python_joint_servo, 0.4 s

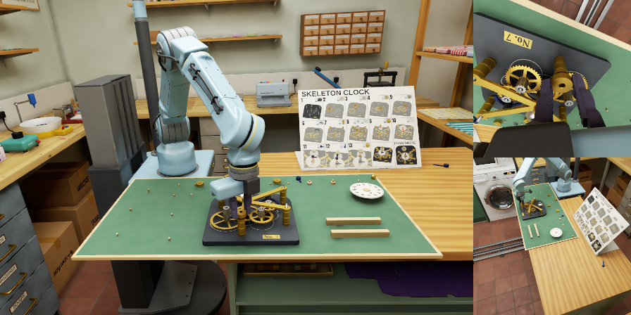R joints 68 39 12 88 -27 63 -11, 341 -492 92, 0 0 -100, -85 -53 0, 24. Torso joints 522. Base. Camera 364 -1122 482, -6 92 -38, 100 4 -5
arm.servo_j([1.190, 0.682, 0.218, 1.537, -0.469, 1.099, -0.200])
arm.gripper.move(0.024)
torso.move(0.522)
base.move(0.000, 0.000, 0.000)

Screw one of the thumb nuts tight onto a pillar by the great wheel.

arm.servo_j([1.039, 0.703, -0.032, 1.483, -0.279, 1.124, 0.589])
arm.gripper.move(0.016)
